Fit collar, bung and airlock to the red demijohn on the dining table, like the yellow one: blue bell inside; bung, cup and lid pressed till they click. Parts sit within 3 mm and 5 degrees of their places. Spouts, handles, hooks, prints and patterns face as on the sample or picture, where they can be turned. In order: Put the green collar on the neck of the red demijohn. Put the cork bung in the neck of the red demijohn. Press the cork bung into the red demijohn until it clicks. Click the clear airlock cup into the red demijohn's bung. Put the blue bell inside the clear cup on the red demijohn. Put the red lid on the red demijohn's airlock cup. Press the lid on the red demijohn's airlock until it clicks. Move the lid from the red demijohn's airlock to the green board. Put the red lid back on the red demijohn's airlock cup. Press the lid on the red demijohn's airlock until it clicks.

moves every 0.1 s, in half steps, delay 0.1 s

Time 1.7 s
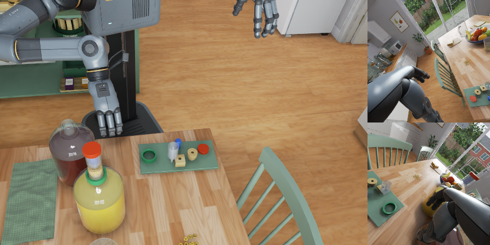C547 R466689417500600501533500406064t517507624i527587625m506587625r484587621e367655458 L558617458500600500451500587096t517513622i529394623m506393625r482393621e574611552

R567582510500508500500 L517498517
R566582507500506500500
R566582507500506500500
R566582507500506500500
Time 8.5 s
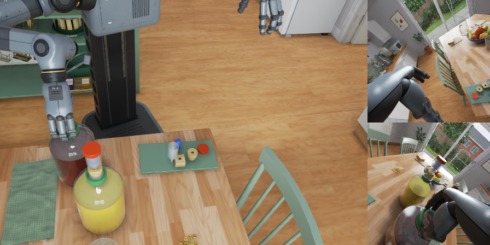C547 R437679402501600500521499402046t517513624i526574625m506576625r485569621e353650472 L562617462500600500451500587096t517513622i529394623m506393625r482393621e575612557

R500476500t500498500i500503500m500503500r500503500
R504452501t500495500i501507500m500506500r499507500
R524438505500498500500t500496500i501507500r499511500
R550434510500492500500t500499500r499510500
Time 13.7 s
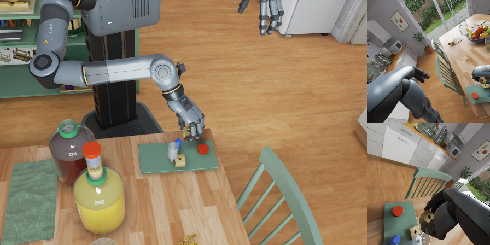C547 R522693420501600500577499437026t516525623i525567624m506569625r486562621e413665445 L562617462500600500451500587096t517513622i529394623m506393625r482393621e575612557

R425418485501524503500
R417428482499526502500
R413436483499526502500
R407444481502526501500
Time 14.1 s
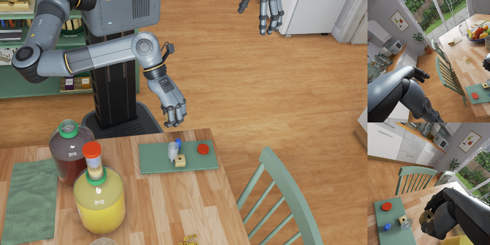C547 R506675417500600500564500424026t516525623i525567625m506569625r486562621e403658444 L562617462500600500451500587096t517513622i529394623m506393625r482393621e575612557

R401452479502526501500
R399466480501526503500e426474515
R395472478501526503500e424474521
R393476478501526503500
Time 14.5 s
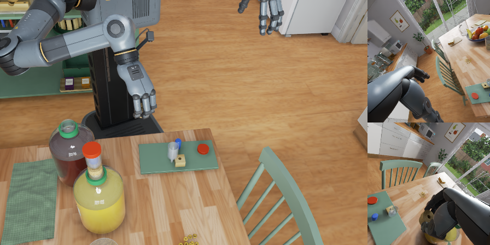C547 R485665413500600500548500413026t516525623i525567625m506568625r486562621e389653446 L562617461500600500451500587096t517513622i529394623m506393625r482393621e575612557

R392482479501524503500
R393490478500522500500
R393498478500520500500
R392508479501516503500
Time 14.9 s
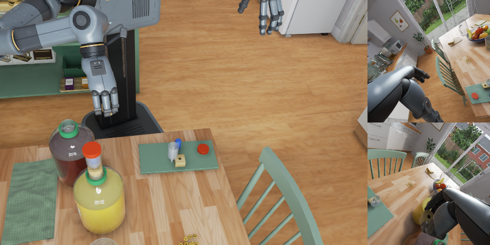C547 R461661408500600500532500405026t516525623i525567625m506568625r486562621e372649454 L562617461500600500451500587096t517513622i529394623m506393625r482393621e575612557

R399514480501514503500t505525492
R418518485499510502500
R442518489500506500500
R470512493
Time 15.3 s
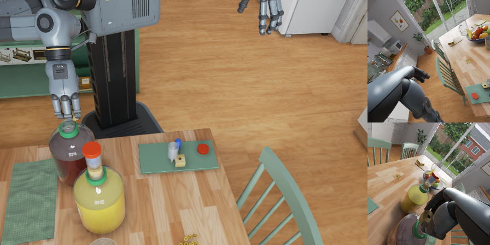C547 R440663404500600500522500402026t517525623i525567625m506568625r486562621e357645466 L561617462500600500451500587096t517513622i529394623m506393625r482393621e575612557

R491504497
R500500500499500502500
hold
hold
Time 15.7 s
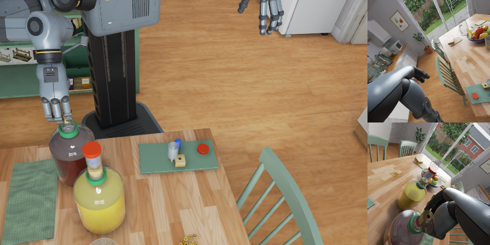C547 R436665403500600500521500402026t517525623i525567625m506568625r486562621e354646469 L562617461500600500451500587096t517513622i529394623m506393625r482393621e575612557

R499504502
R500508500
R500514500
R500516500
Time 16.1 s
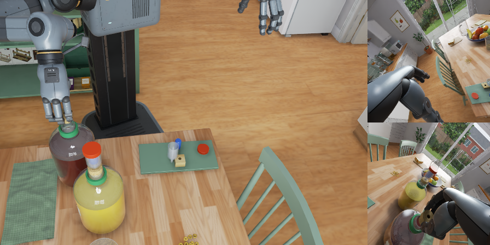C547 R436666404500600500521500402026t517525623i525567625m506568625r486562621e354646469 L561617462500600500451500587096t517513622i529394623m506393625r482393621e575612557

R500516500
R500514500
hold
hold
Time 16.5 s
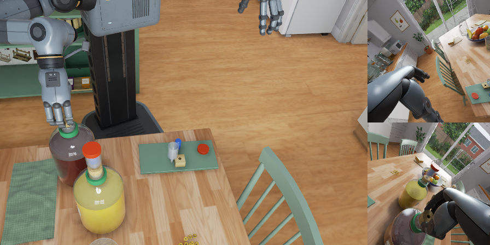C547 R436669403500600500521500402026t517525623i525567625m506568625r486562621e354648470 L562617462500600500451500587096t517513622i529394623m506393625r482393621e575612557

hold
R499506502
R499514502
R501522503
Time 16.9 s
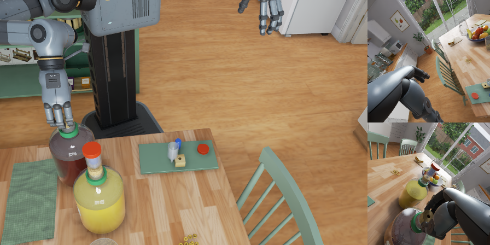C547 R436670403500600500521500402026t517525623i525567625m506568625r486562621e354648470 L562617461500600500451500587096t517513622i529394623m506393625r482393621e575612557

R501524503
R499524502
R499532502t502525492
R500534500t502526491m500491497 L501502496
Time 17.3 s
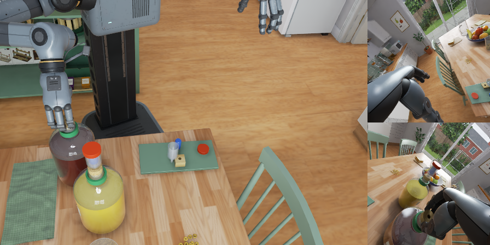C547 R436673404500600498521498402026t517525623i525567624m506568624r486562621e353649471 L561617462500600500451500587096t517513622i529394623m506393625r482393621e575612557

R500536500
hold
hold
R498520499
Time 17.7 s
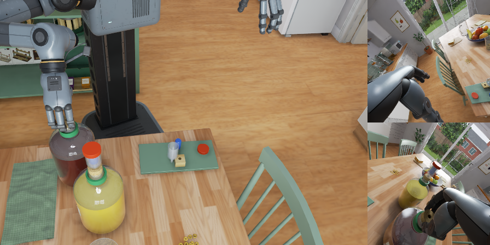C547 R436673404500600498520498402026t516526622i525567624m506568624r486562621e353650471 L562617463500600500451500587096t517513622i529394623m506393625r482393621e575612557

R498508499
R498502499
R500496500
hold
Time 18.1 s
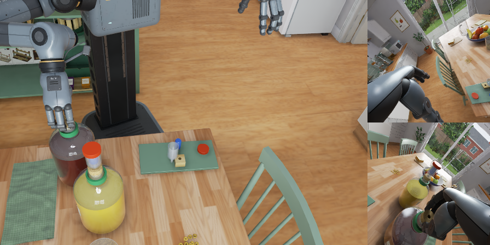C547 R436672404500600500521500402026t516525622i525567624m506569624r486562621e353649470 L562617462500600500451500587096t517513622i529394623m506393625r482393621e575612557

R500498500
hold
hold
R500490500
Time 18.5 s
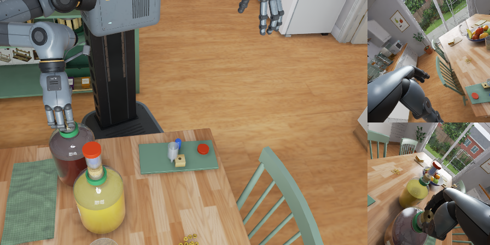C547 R436672404500600500521500402026t516525622i525567625m506569625r486562621e354649470 L562617462500600500451500587096t517513622i529394623m506393625r482393621e575612557

R500482500
R499480502
R499482502
R500496500
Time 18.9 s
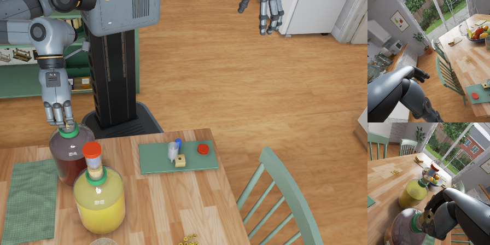C547 R436669404500600500521500402026t516526622i525567625m506569625r486562621e354648470 L562617462500600500451500587096t517513622i529394623m506393625r482393621e575612557

R500510500
R500518500
R500516500
R500514500
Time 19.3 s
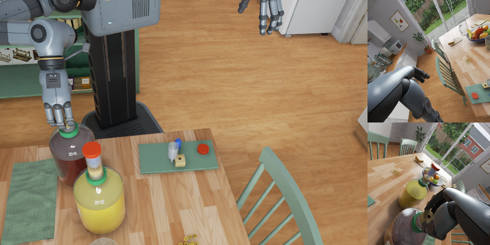C547 R436670404500600500521500402026t516526622i525567625m506569625r486562621e354648470 L562617462500600500451500587096t517513622i529394623m506393625r482393621e575612557

R499512502
hold
hold
R500502500t503520495i499488497m500492498
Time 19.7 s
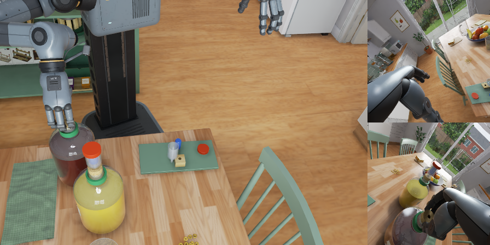C547 R436672404500600500521500402026t516526622i525567625m506569625r486562621e354649470 L562617462500600500451500587096t517513622i529394623m506393625r482393621e575612557

Rt501507499i500496499m500497499
R500500500t500499500i500501500m500501500r500501500
Ri500501500m500501500r500502500
Rt500499500i500502500m500502500r500503500
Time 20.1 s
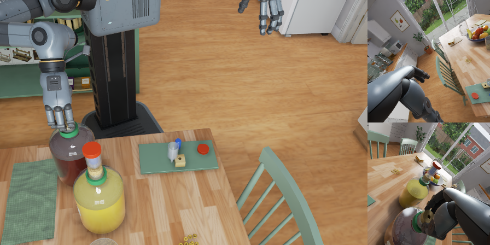C547 R436672404500600500521500402029t515524623i525569625m506570625r486563621e354649470 L562617462500600500451500587096t517513622i529394623m506393625r482393621e575612557

Rt500498500i500502500m500502500r500503500
Rt500496500i500504500m500504500r500504500
Rm500504500
Rt501498500m500501500r499506500
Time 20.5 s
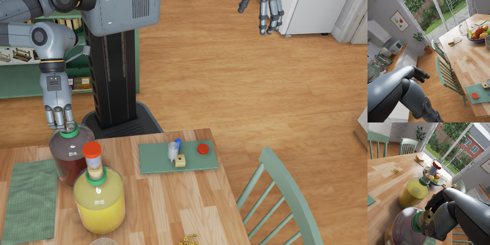C547 R436672404500600500521500402035t515521623i526572625m506573625r486567621e354649470 L562617462500600500451500587096t517513622i529394623m506393625r482393621e575612557

Rr499507500
Rt501500501
Rr500502500
hold
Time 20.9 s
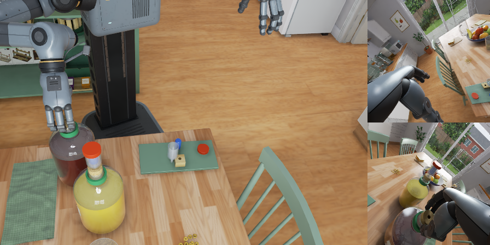C547 R436672404500600500521500402038t516520623i526573625m506574625r485574621e354649470 L562617462500600500451500587096t517513622i529394623m506393625r482393621e575612557

R500496500
R500490500
R500484500
R499480502
R498480499
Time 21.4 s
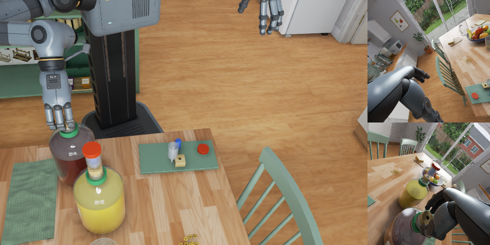C547 R436670403500600500521500402037t516520624i526573625m506574625r485574621e354648470 L562617462500600500451500587096t517513622i529394623m506393625r482393621e575612557

R499484497
R499490497
hold
hold
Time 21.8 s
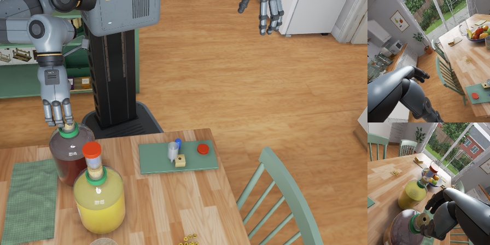C547 R436667403500600500521500402037t516520624i526573625m506574625r485574621e354647469 L562617462500600500451500587096t517513622i529394623m506393625r482393621e575612557

hold
R499502502t500506500i499494500m500494500r501494500
Rt500512500i499489500m500488500r501488500
R500502500t500512500i499488500m500487500r501487500
R500502500t500506500i500497500m500498500r501494499
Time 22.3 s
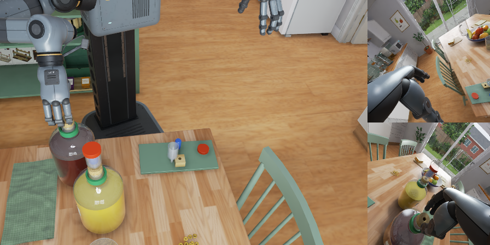C547 R436667403500600500521500402026t516525624i525568625m506568625r486568621e354647469 L562617462500600500451500587096t517513622i529394623m506393625r482393621e575612557

R500502500t501507498i500495499m500497499r500495499
R500502500t500501500i500497500m500496500
R500502500t500501500i500498500m500499500r500498500
R500504500t501510497i500494498m500497498
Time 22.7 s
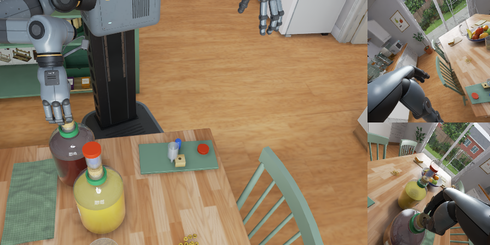C547 R436667403500600500521500402010t517534623i525560625m506561625r486559621e354648469 L562617462500600500451500587096t517513622i529394623m506393625r482393621e575612557

R500512500t500501500i500498500m500498500
R500520500t500502500i500498500m500498500e496500505
R499526502t501506498i500496499m500498499
R499536502t501508497m500497499
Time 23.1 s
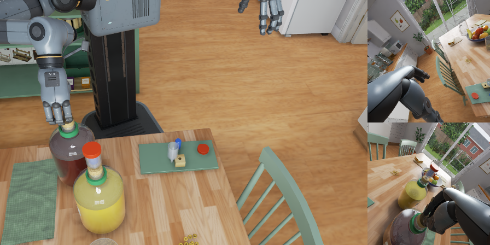C547 R436668403500600499521499402002t517538622i524555624m506558624r486559621e354648470 L562617462500600500451500587096t517513622i529394623m506393625r482393621e575612557

R500542500t501506498
R498544499m500499501
Rm500500501
R498540499t500502500
